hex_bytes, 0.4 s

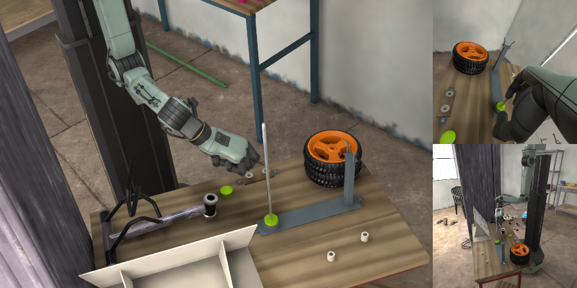R -70 1061 1108, 4 99 15, 97 -1 -24, 19, tips 22 29 129, 23 81 130, 8 52 89, -14 48 79. Base. Camera 1959, -8 66 75, 99 12 0

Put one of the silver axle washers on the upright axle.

A93852C908738815EDD4C7F68197FE8008008008008107FE8007F27FF800800800
